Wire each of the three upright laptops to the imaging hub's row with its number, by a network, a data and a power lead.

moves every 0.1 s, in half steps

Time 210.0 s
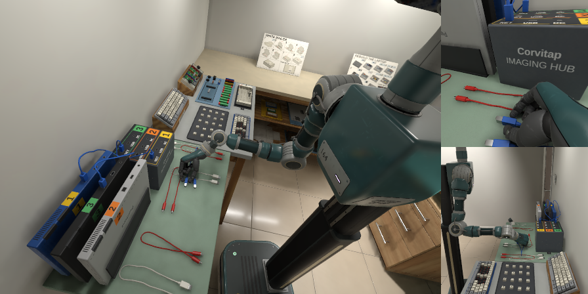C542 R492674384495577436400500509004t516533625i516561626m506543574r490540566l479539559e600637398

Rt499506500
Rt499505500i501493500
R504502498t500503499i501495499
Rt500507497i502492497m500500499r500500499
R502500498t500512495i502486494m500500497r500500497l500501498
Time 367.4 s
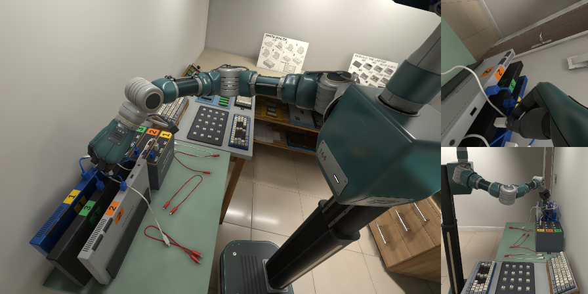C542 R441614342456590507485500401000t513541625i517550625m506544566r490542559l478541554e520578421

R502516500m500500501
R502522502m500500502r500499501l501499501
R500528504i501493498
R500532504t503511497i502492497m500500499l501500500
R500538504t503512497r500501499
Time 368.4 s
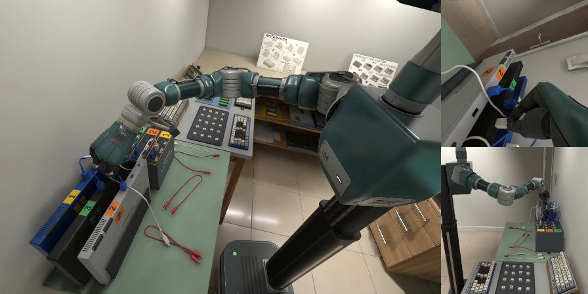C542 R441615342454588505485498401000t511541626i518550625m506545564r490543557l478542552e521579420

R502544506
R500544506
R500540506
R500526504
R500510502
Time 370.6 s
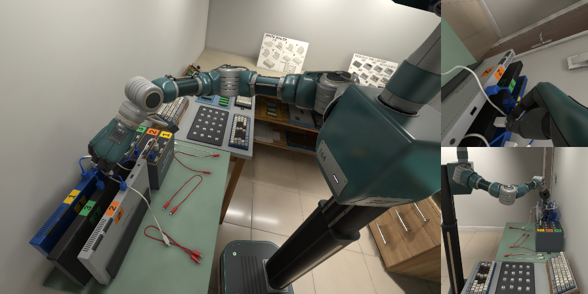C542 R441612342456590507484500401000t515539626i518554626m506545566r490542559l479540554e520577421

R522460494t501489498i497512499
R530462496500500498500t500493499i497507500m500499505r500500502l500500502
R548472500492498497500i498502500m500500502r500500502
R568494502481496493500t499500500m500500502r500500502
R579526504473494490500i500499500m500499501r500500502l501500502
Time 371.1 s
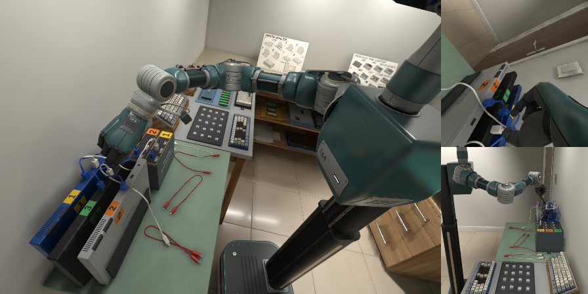C542 R451605342458591501486494401011t515529624i515565625m507544573r490541564l478540558e524575428

R578550502469492488500t500501500r500500502
R570568494467492489500r500500502
R563576489467492489500
R559584483467492491500
R555588482467492491500
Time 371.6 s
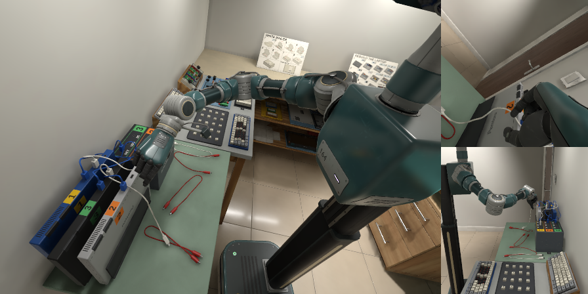C542 R469622340467590471491467406009t515530624i515564625m507543574r490541566l479539560e539589437

R548588478469492492500e548566494
R544590476469492494500e549574482
R542592475472494498500
R540592475472496498500
R536588473476496500500
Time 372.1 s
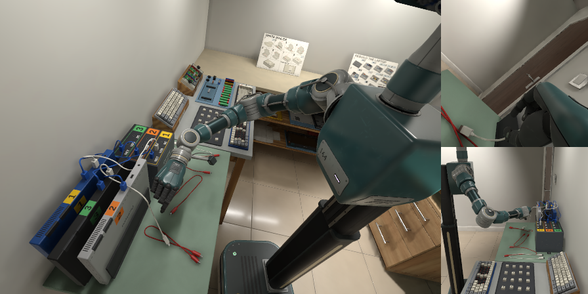C542 R480646333474580446494443418009t515530624i515564625m507543574r490541566l479539560e553609431

R532584475478498502500
R522572478484500503500
R515558483492502503500
R505534488496500502500e506516479
Re498504494
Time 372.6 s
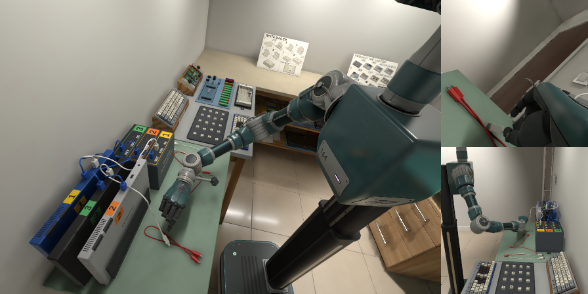C542 R485662328473572436496432426009t515530624i515564625m507543574r490541566l479539560e562623419

hold
hold
hold
hold
R502500498
R500502498
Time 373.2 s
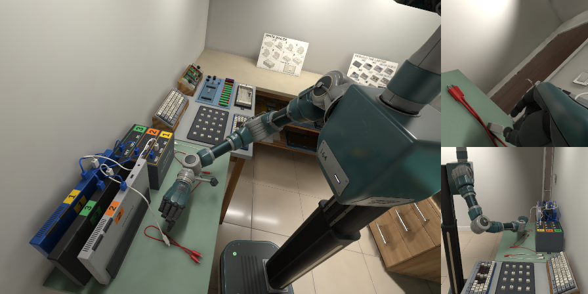C542 R485663328473572436496432426009t515530624i515564625m507543574r490541566l479539560e562623419

hold
hold
R502500498
hold
R502504494502500502500
R499516486502500506500
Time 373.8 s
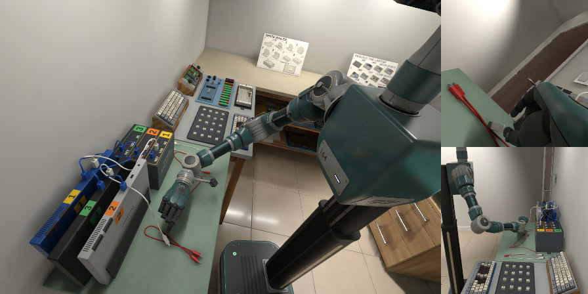C542 R484664327472572436497433426009t515530624i515564625m507543574r490541566l479539560e562623419

R496526478503498508500
R494526476503498508500
R494520480503498508500
R497514486500500506500
R499512490500500504500
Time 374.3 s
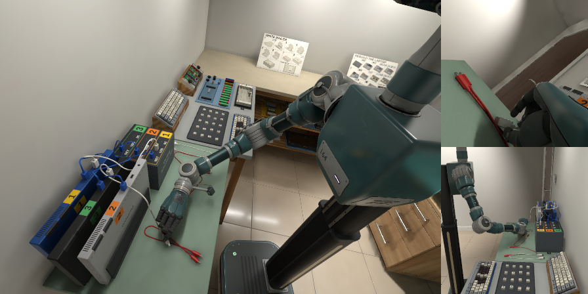C542 R483669322469571437502434425009t515530624i515564625m507543574r490541566l479539560e561626412

R499508492
R500506494
hold
R502500498
hold
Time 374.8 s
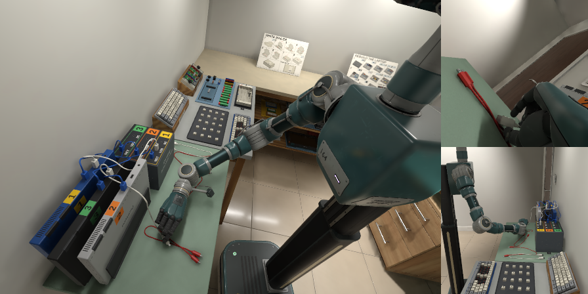C542 R482670322468571437502434425009t515530624i515564625m507543574r490541566l479539560e560627411

hold
Rt500504500i501495500
hold
R502500498t500504500i501494500
Rt500499500i500498500
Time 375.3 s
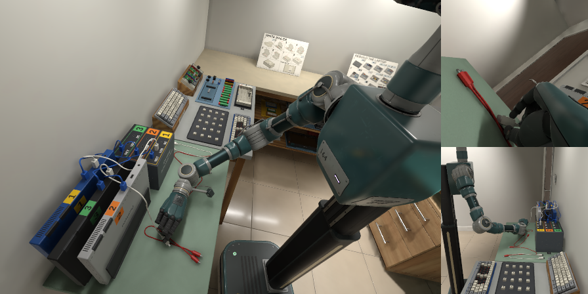C542 R482671322468571437502434425004t515532624i516560626m507543574r490541566l479539560e560627411

Rt500505499i500494498r500500499
Rt501510497i501490496m500500497r500500497l500500497
Rt501512497i502489496
Rt501504499i501496499m500500497r500500497
Rm500500497r500500497l501500498
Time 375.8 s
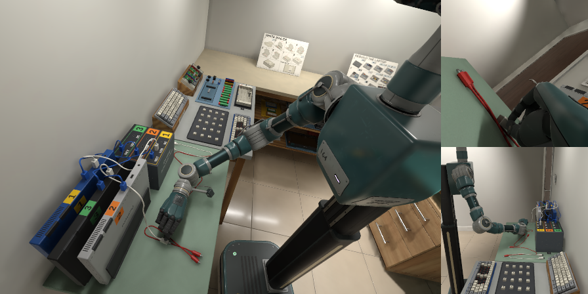C542 R482671322468571437502434425000t516541622i517551623m507543571r490541562l479539557e560627411

Rt500499500m500500497l501501498
Rt499498501i499501501m500500497r500501497l500501498
Rl500501498
R502498500i500501500m500501499r500501499l500500499
R504496502t500496500i500504500m500500502r500500502l500500501
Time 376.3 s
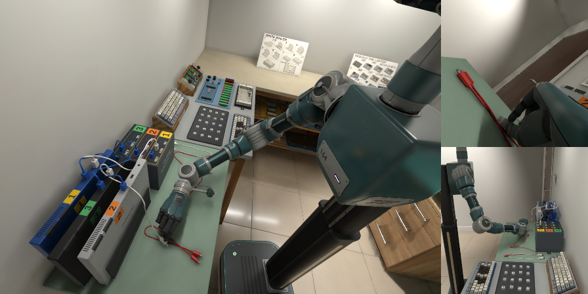C542 R482670322469571437502434425000t515539623i517553624m507544567r490541559l479541554e560627411

R506490505t500492501i499510501l501498503
R509480511t500490501i498512501r500497504l501498504
R511470517m500500502r500498504
R512466519l500500502
R509470515m499500502
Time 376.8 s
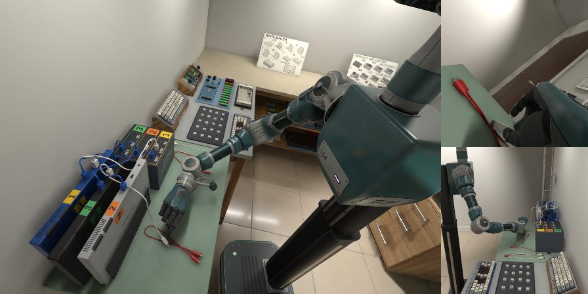C542 R485664326468571437502434425011t515528624i515565625m507543571r491539565l479539558e562625416

R507482507m499500502r500501501l500500501
Rm500500502l500500501
Rm500500502
hold
R500504498498500500500r499500501e496500496
R494518495492502497500e496510480
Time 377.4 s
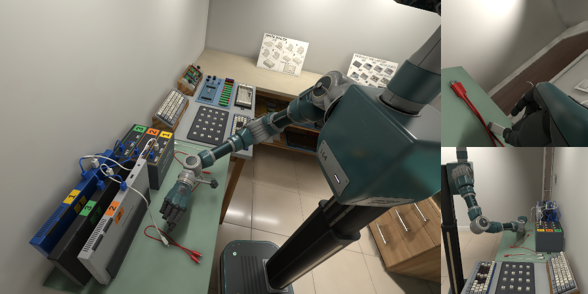C542 R485663327468570436502434425012t515528624i515566625m506543574r490540566l479539559e563624418

R489528489485502493500
R491528485485502493500
R493522487488502495500
R495518488492502497500
R495514488494502498500
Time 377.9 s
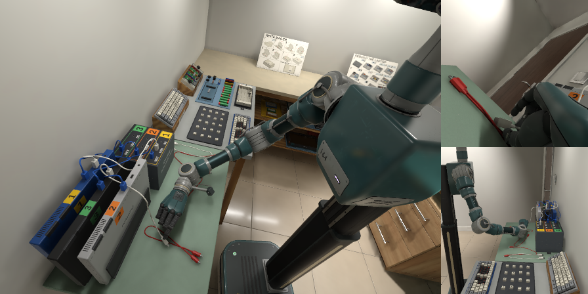C542 R482669324471564429497425434012t515528624i515566625m506543574r490540566l479539560e562629409

R497510488
R499508492
R500504494
Rt500497501
R502502496t500496501
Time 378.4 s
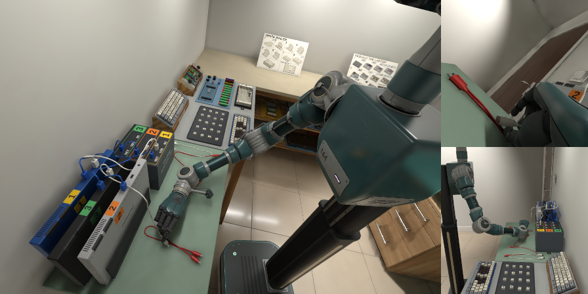C542 R481671322471563428497424435009t515531624i515566625m506543574r490540566l479539560e561629406

hold
Rt500495501
Rt500501501i500497501
R504504496t500502501
Rt500503500i500495500
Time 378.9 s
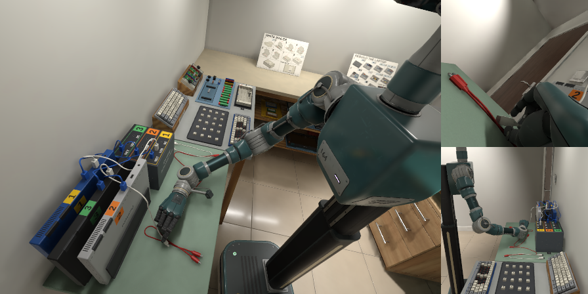C542 R482671322471563428497424435006t514533624i515564626m506543574r490540566l479539560e562630406

R504502496t501504500i501493499
Rt501503500i501493499
Rt501503500
Rt500503500i500499500
Rt500504500i500502500
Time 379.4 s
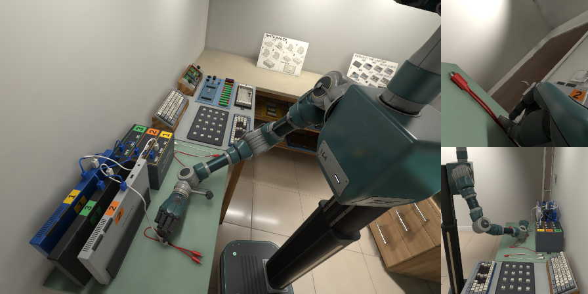C542 R482671322471563428497424435000t515537624i516557625m506543574r490540566l479539560e562630406

hold
Rt500504500
Rt500504500
Rt500504500
Rt500502500i500498500
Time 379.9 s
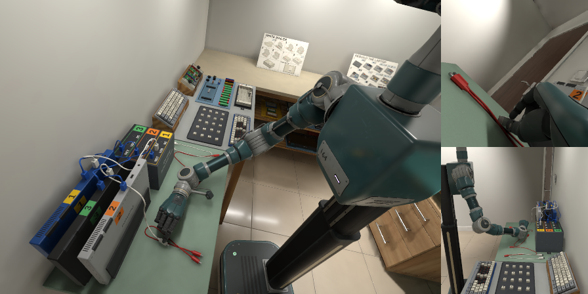C542 R482671322471563428497424435000t515543624i516560625m506543574r490540566l479539560e562630406

Rt500502499i500497499r500500499
R502498498t500497499i500499499
R502496498t500489500i499504500r500501500
R502494502t500485501i499507501
R505490508500500502500i499507501
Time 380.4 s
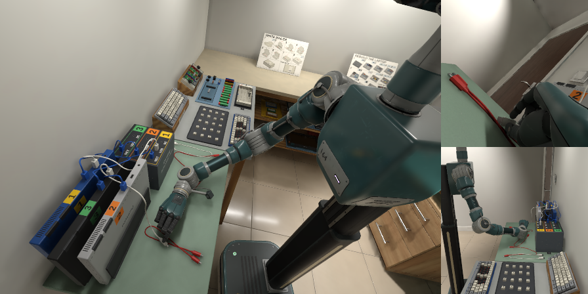C542 R482671322471563428497425434003t515535624i515561625m506543574r490540566l479539560e562630406

R505484518495502510500
R506480524491504517500
R505486516495502512500
hold
hold
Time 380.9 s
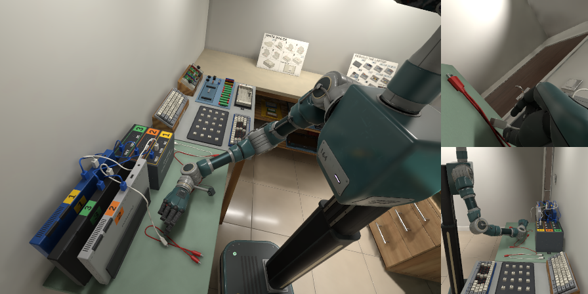C542 R482667326464558427502422437011t515528625i515565626m506543574r490541566l479539560e566630408

hold
hold
R502500496
R497504488500494500500
R490510479500486500500
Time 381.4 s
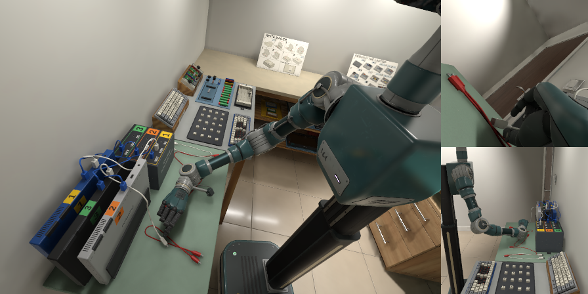C542 R482668325467558426504422437011t515528625i515565626m506543574r490541566l479539560e564630407

R488512477500486500500
R492512481500488500500
R497510484
R499506490
R502502494
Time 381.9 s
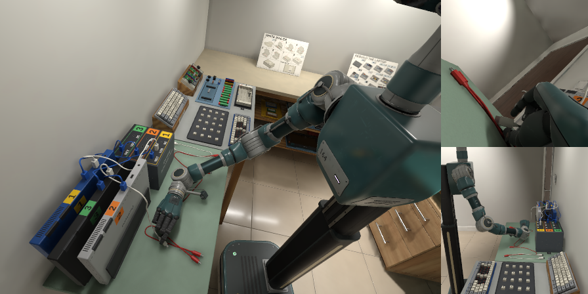C542 R480670320472558423509422438011t515529625i515565626m506543574r490541566l479539560e557630401

hold
Rt500499500
hold
R502500498t500504500i500496500
R502500496t500505500i501494500
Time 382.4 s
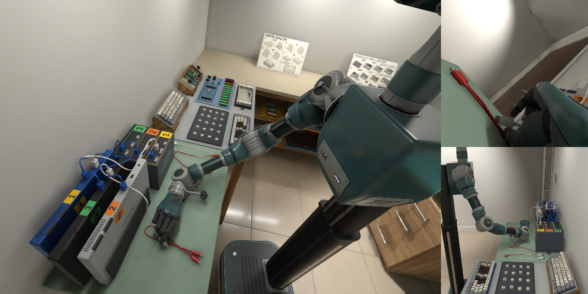C542 R480671320472558423508422438008t515530625i515563626m506543574r490541566l479539560e557630401

Rt500506500i501494500
Rt500505500i501494500
Rt500504499i500495499
Rt500510497i501490497m500500498r500500498l500501498
R502500498t501515496i502485495m500500497r500500497l501500497
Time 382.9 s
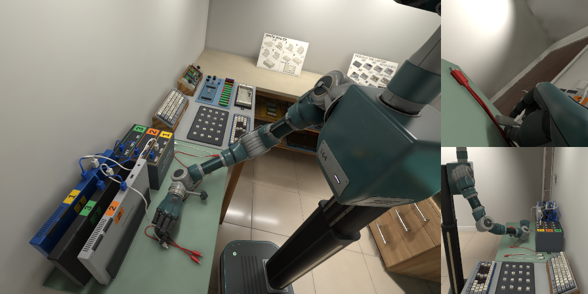C542 R480671320472558423508422438003t515533625i516560626m506543573r490541565l479539558e557630401

Rm500500497r500500497l501500497
Rt501514496m500500497r500500497l501501497
R502496500t502516494i503483494m500500497r500500497l501500498
R502484506t502520493i504479492m500500497r500500497l500500498e499494518
R505468512502502502500m500500497r500500497l500500498e507490534
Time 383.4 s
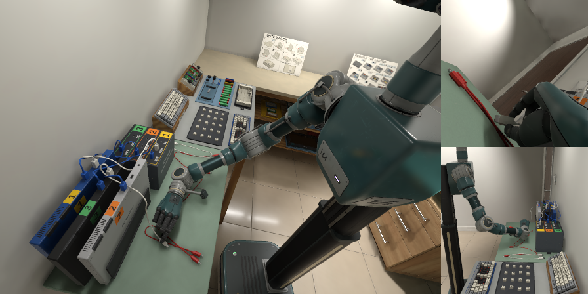C542 R480669321472558424508422438002t515535625i517559626m506544568r490540560l479539554e557629402

R506452522504504504500t502520493m500500497l500500498
R506444530506506505500m500500497r500501497l500501498
R503432542511510509500i501479491m500500497l500501498
R500422550513512511500
R499416558515514511500t503520493m500501498r500501499l500501499e519454587
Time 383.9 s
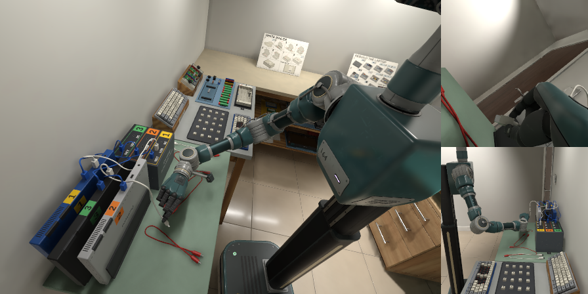C542 R480654330463562431508428431002t515535625i516559626m506544564r490541557l478541552e563624418

R497416562517514511500e511442589
R493418565521514510500
R489420565523514512500r500501499
R483422568523516512500
R480426570525516512500
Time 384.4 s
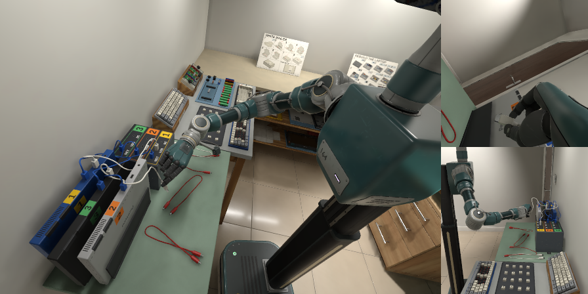C542 R476631351447569452504445417002t516535625i516559626m506545563r490542556l478541551e565606440

R474430570527514514500
R466436571529514514500
R460446570531516514500e487418539
R453454568531516514500
R445464567531514514500
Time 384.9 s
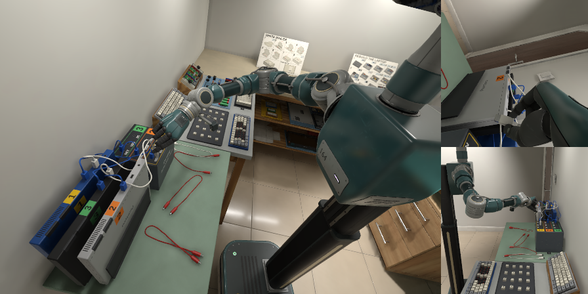C542 R465617371433571479497469405002t516535625i516559626m506545563r490542556l478541551e562585452

R439476565531514514500
R431490562531514514500
R426500558529514516500
R424514552527512516500
R425522542523510514500
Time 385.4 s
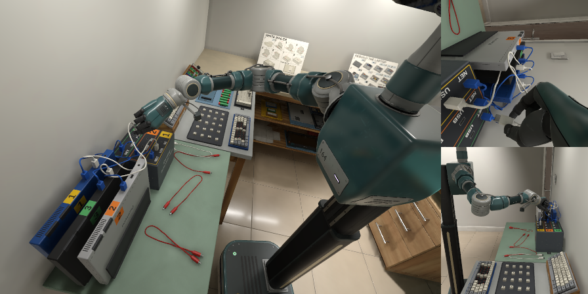C542 R445616388424564506487494401002t516535625i516559626m506545563r490542556l478541551e556583450

R434526529517506511500
R449526520511504509500
R475516510
R494506502
hold
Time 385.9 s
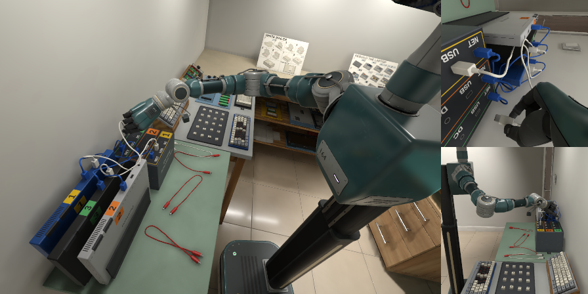C542 R436621393421560512485500401002t516535625i516559626m506545563r490542556l478541551e550587445

Rt501520493r499501500
hold
hold
R504498496
hold
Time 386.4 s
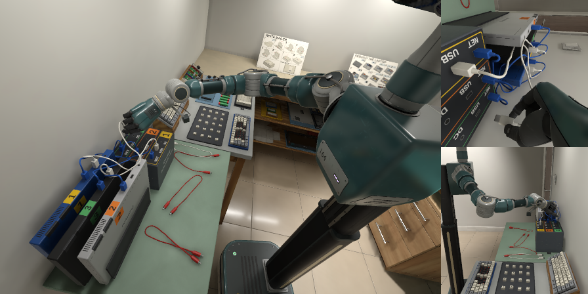C542 R436621393421560512485499401002t515535625i516559626m506545563r490543556l478541551e550587445

R504498496
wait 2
R500512498496500502500
R498524500492500505500
R500530500491500507500
R500524500491500507500e508512497
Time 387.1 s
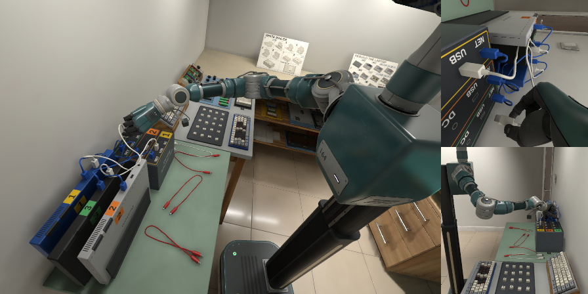C542 R435625393419558509485495401002t515535625i516559626m506545563r490543556l478541551e551590445

R502520500494500504500e504510496
R502514500
R504512498
R502506496
hold
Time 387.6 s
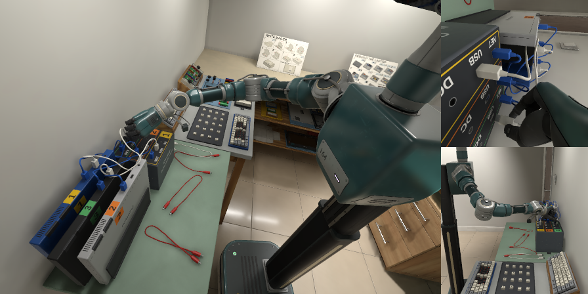C542 R435629393418557507485492401002t515535625i516559626m506545563r490543556l478541551e552592444

hold
R504498498
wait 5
R504500498
hold
R502502498
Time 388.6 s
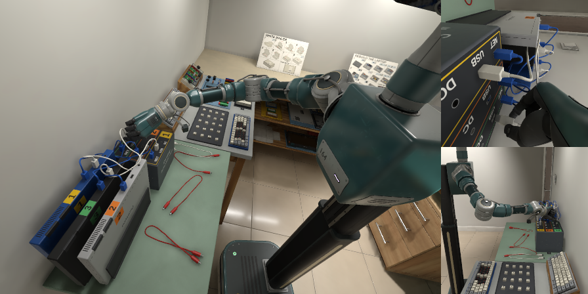C542 R435630393418557507485492401002t515535625i516559626m506545563r490543556l478541551e552592444

R502502496
R502504496
R504504498
R504506498
R504506498
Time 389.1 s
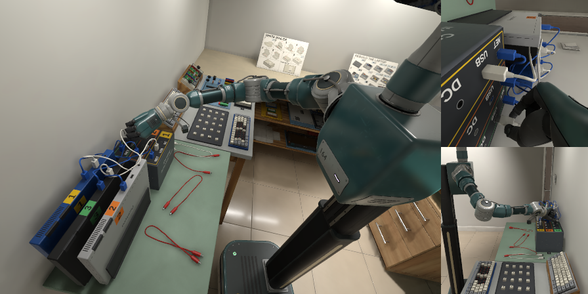C542 R435631393418557507485492401002t515535625i516559626m506545563r490543556l478541551e552593443

hold
hold
hold
R506502496t502517494i503481493
Rt502516495i503483494
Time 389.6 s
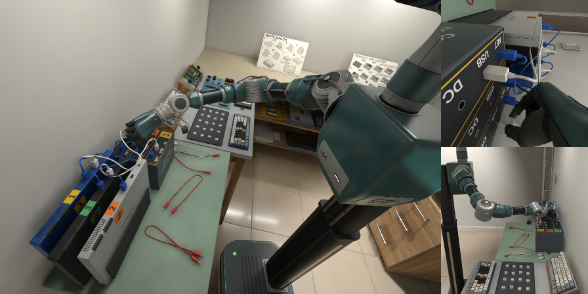C542 R435631393418557507485491401002t514535625i516559626m506545563r490543556l478541551e552593443

R506502498502500498500t503515495
R504500498499500484500i503484494
R502498498495500468500t503514496
R498496498493502460500
R498496498493502460500i502485495
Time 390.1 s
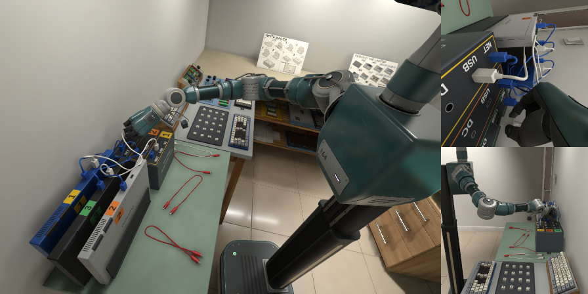C542 R436631393429571506483491402003t514534625i516559626m506545563r490543556l478541551e548590442

R498496498493500460500
R498496498493500462500
R500498498496500476500t503514496
hold
hold
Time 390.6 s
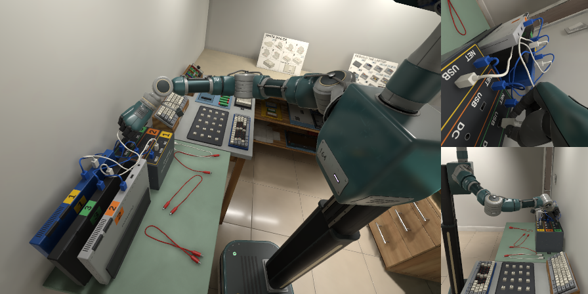C542 R436631393449586502481491402003t513534625i516559626m506545563r489543556l478541551e541587438

hold
hold
R504502496500508500500t504517494i503482493
R504506496500514500500t505528488i505472487m500500501r500499501l501500501
R504510496500514500500t507537482i508464480
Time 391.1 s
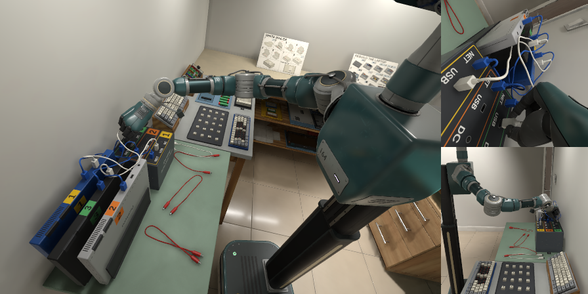C542 R436631392449586504476491403002t512535624i516559626m506545563r490543556l478541551e541587439

R504514498500510500500
R500518502496506502500i507463480r500501499l500500499
R499522508492502503500m500500499
R499522510488498501500
R503522510488496501500
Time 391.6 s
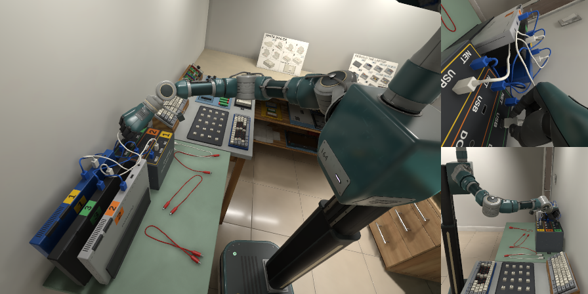C542 R435633393448585501473484405000t507539623i516560626m506545563r490543556l478541551e543589439

R504522506496502500500e506504504
R506522500508510497500
R502508496514514499500
R502506496514512497500
R498506502504502500500
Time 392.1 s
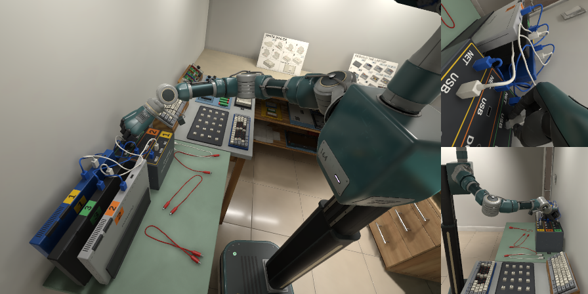C542 R436635392449586507466488407000t501542621i517557626m506545563r490543556l478541551e543587440

R499504508496490502500
R502494504496486502500t520524489i504481487
R509490493502488500500t510513494i500498500
R507490491
R504494494i501497498
